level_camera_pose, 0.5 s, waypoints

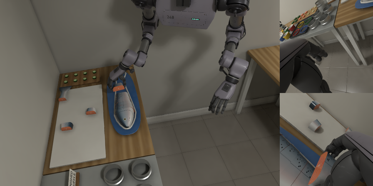R -212 926 1068, 0 100 0, -97 0 -26, 64, tips 14 6 125, 24 87 126, 5 84 125, -12 43 56, -28 40 50. L 347 878 827, 0 100 0, 72 0 69, 96, tips 15 12 123, 26 -105 124, 5 -106 125, -16 -106 122, -40 -102 103. Base. Camera 1027, -5 68 73, 100 8 0
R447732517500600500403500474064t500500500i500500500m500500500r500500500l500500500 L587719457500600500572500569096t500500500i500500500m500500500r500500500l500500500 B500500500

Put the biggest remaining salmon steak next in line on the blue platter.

R450732523500600499402500482049t502515500i499494500m500492499l500499501
